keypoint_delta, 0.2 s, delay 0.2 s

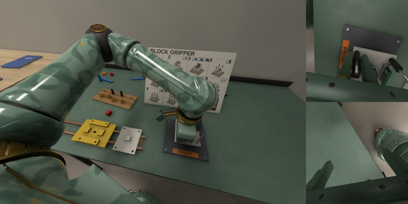R 438 247 -9, 0 100 1, -52 1 -85, 110. L 102 369 178, 0 100 -1, 21 1 98, 20. Base. Head 29 46. Camera 445, 0 72 70, 100 0 0

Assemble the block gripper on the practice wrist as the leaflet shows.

R500500500 L500436500 E500500
